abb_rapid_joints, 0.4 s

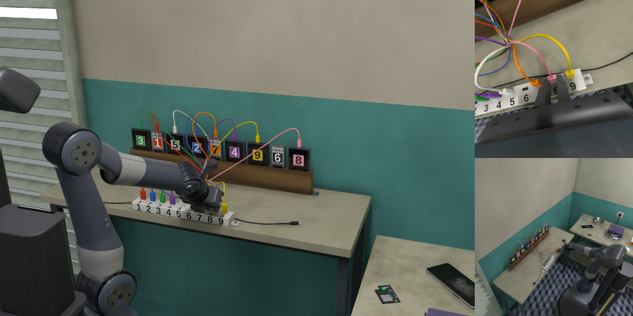R joints 25 -1 116 37 27 -51, 450 -114 895, 70 -2 -71, -3 -100 0, 15. Torso joints 305. Base. Camera -868 -686 1639, 87 32 -38, 34 -94 -2
MoveAbsJ [25.1,-0.7,115.8,37.2,27.4,-50.8], vmax, fine, tool0;
g_MoveTo 14.6;
Set_torso [304.8];
Set_base [0.0,0.0,0.0];

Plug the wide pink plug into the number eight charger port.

MoveAbsJ [25.0,-0.8,116.0,37.5,27.0,-51.1], vmax, fine, tool0;
g_MoveTo 29.6;
Set_base [-0.1,0.0,0.0];
